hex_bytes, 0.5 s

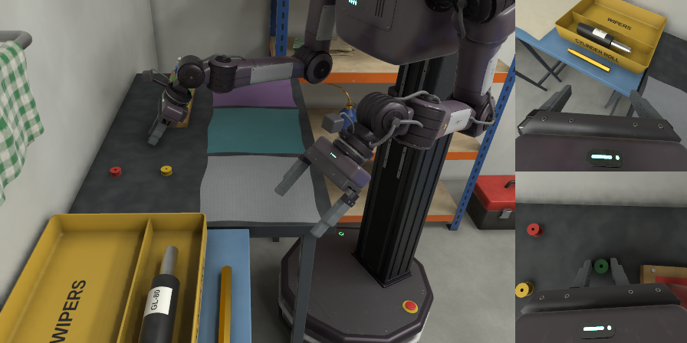R -270 604 996, -54 84 -10, -17 0 98, 35. L 80 489 571, -63 71 -32, -45 0 89, 110. Base. Camera 1422, 1 58 81, 100 -1 0

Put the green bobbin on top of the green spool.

8067FC80380F80A809BCD800800800800800800000800800800
